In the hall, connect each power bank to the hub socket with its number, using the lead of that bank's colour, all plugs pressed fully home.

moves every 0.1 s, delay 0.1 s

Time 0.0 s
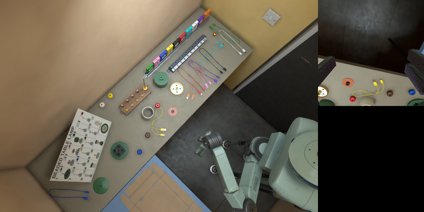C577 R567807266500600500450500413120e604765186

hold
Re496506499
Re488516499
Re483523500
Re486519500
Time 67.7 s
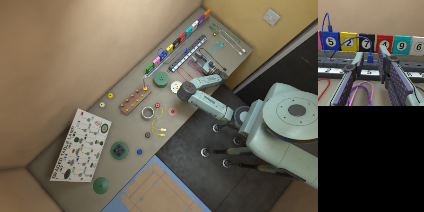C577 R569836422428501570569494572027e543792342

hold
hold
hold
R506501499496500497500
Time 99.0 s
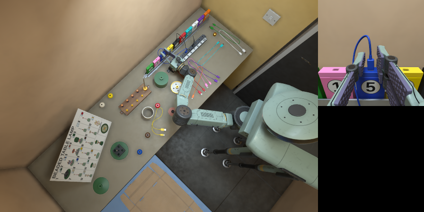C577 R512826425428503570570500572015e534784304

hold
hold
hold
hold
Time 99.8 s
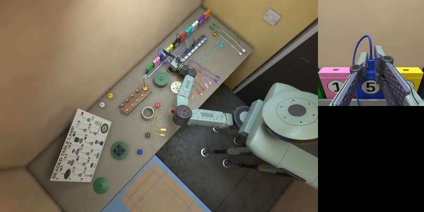C577 R512826425428503570570500572012e534784304

R500511500498500498500
R500515500
R500519500497500497500
R500522500
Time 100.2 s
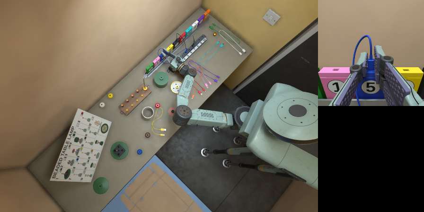C577 R512826425428501569569501572012e534785305

R500522500496500495500
hold
R500522500
hold
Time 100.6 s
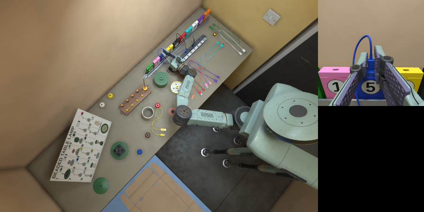C577 R512826425428501569569500572012e534786305

R500520500496501496500
R500511500497501497500
R500502500498500498500
R500499500
hold
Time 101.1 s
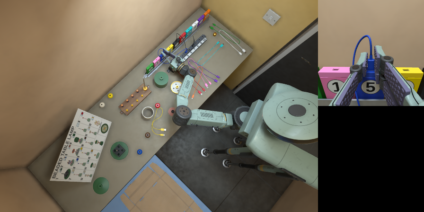C577 R512826425428503569569500572012e534785304

hold
R500499500500501501512
hold
R500499500499500500500
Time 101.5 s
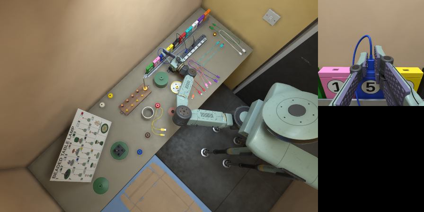C577 R512826425428502570570500572015e534785304

hold
hold
hold
R505499495e501495498
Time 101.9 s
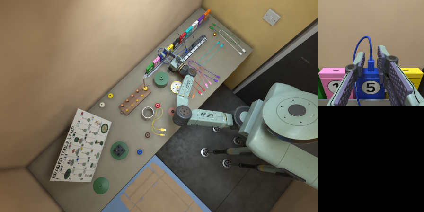C577 R512826425428503570570500572024e534784304

R515496486e502491493
R521494479497500497503e504484486
R522492478492500492500e505483478
R522492478488500489500e504490471
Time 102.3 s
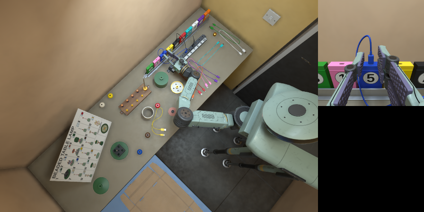C577 R520824417429511569570501572027e536778297

R523493477486500488500e504493471
R524494477486500487500e504496474
R525495477486500487500e503500478
R524498477486500487500e504497482
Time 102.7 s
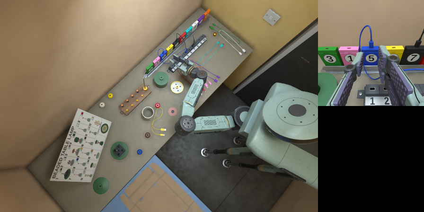C577 R530821407434538564570502571027e537777286

R524500477487500488500e505492486
R525502477487501488500e503499489
R525506477486501487500e502500492
R524508477486500487500
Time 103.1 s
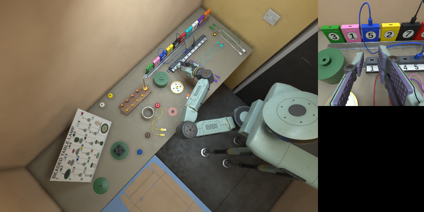C577 R541822396444562555572504570027e539775281

R524509476486500487500
R524510477486501487500
R525512477486501486500
R524512477486500486500
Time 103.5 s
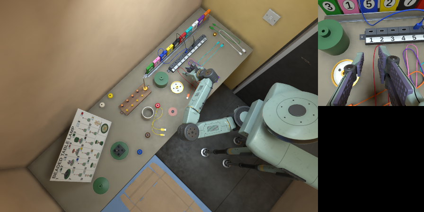C577 R551825387456579543573504568027e540773279

R524512477486500487500
R524512477486501487500
R524513477486501486500e499501503
R523513478486500486500e498501504
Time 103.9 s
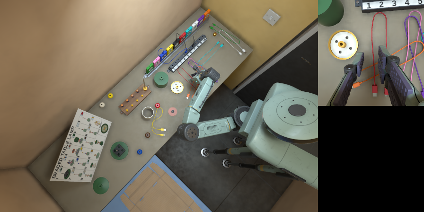C577 R561830377473593525575503567027e540773279

R524513478486501486500e497504505
R524513478486501486500
R523512478487501487500
R521511480489501489500
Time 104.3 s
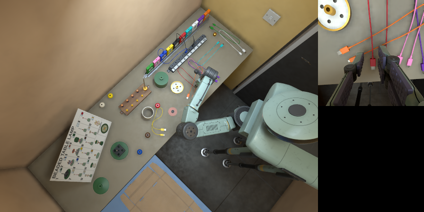C577 R573837366496600503576501565027e539775281

R516508485491500491500
R510505491494500494500e499502503
R504502496497500497500
hold
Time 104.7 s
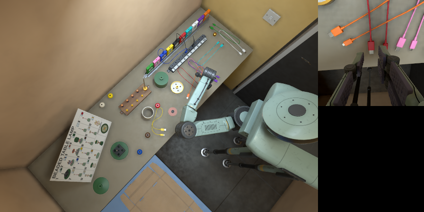C577 R578839361505600494577500564027e538777282

hold
hold
R495517506500497500500
R491532510500494500500e495511508
R494531507
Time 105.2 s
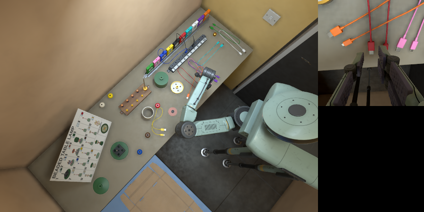C577 R577844363506600494574500567027e537780284

R498523502
R500514500
R500508500
hold
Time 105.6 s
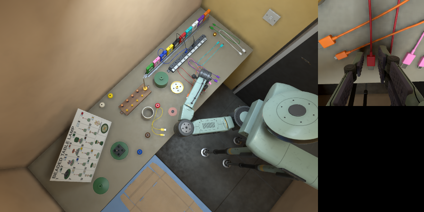C577 R575853364506600494573500568027e536784285

hold
R500500500500499500489
hold
hold
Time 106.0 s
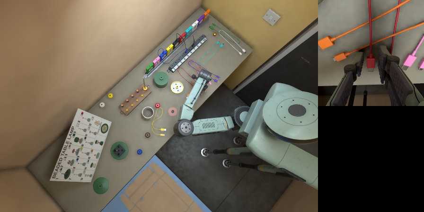C577 R575853364506600494572500569024e536784285

hold
hold
R500504500
R500507500
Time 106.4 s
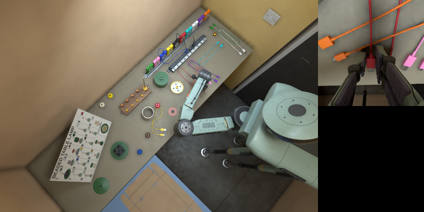C577 R575854364506600494572500569017e536784285

R501507500
R500505500500501500491
R500503500500501500492
R500502500500500500492
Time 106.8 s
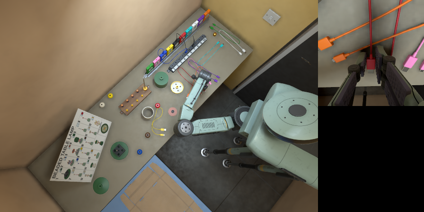C577 R575854364506600494573500568017e536784285

hold
hold
hold
hold
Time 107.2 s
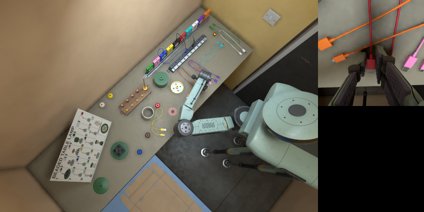C577 R575854364506600494573500569016e536784285

R500492500e502492500
R500482500
R500473500
R500469501501500501500
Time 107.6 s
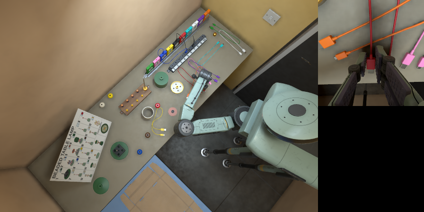C577 R576851364505600494573500569016e536782285

R498475510505500506500e504483501
R495484520510499511500e505482506
R495488524512499513500e504485507
R495488525513500513500e502489506
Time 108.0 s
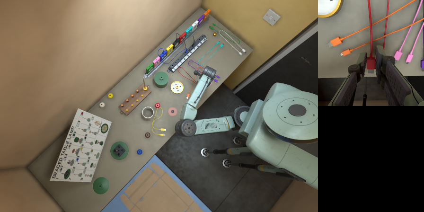C577 R574839370494600505572501569016e538774286

R495488524513500513500e497502509
R495488524514500513500e497506512
R495489524513499513500
R495489525513499513500
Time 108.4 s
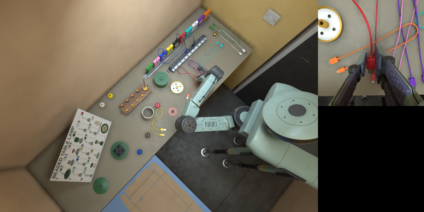C577 R572834381475594524572501570016e538773291

R495490525513500513500e497505517
R495491525513500513500e495511520
R495492525514500513500
R495492525514500514500
